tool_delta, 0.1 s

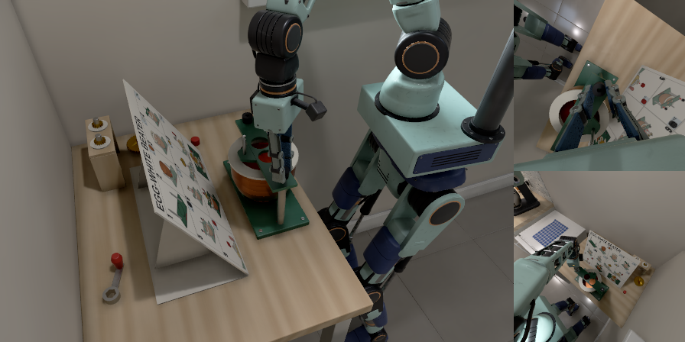R 50 574 614, 8 100 -4, -43 0 -90, 25. Base. Camera 758, 0 69 72, 100 0 0

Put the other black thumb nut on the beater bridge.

R499500507500500500475
